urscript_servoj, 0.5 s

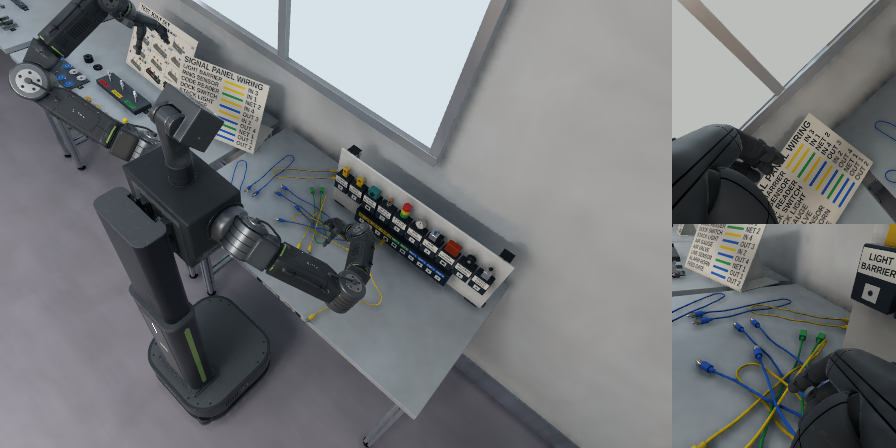R joints 41 58 -64 90 116 -50 -27, 449 -194 94, -40 43 -81, 74 67 0, 59, tips 12 -9 104, 12 88 104, 5 37 62, -8 33 56, -18 33 50. L joints 48 132 -14 105 130 -81 2, 289 444 587, 0 0 -100, -100 0 0, 81, tips 13 10 103, 18 -89 104, 3 -90 105, -11 -90 102, -24 -88 86. Torso joints 797. Base. Camera -333 -715 1390, 52 32 -79, 65 -75 13
servoj([0.7150, 1.0137, -1.1159, 1.5684, 2.0311, -0.8645, -0.4649]) # right
rq_move(70) # right
set_thumb([0.012, -0.009, 0.104]) # right
set_index([0.012, 0.088, 0.104]) # right
set_middle([0.005, 0.037, 0.062]) # right
set_ring([-0.008, 0.033, 0.056]) # right
set_little([-0.018, 0.033, 0.050]) # right
servoj([0.8341, 2.2993, -0.2427, 1.8254, 2.2692, -1.4116, 0.0342]) # left
rq_move(0) # left
set_thumb([0.013, 0.010, 0.103]) # left
set_index([0.018, -0.089, 0.104]) # left
set_middle([0.003, -0.090, 0.105]) # left
set_ring([-0.011, -0.090, 0.102]) # left
set_little([-0.024, -0.088, 0.086]) # left
set_torso([0.797])
set_base([0.000, 0.000, 0.0000])

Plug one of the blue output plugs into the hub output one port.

servoj([0.7873, 0.9513, -1.2353, 1.7059, 1.6859, -0.5789, 0.0868]) # right
rq_move(131) # right
set_thumb([0.013, 0.006, 0.095]) # right
set_index([0.012, 0.075, 0.098]) # right
set_ring([-0.008, 0.033, 0.055]) # right
set_little([-0.018, 0.033, 0.049]) # right
set_base([0.000, 0.000, -0.0001])
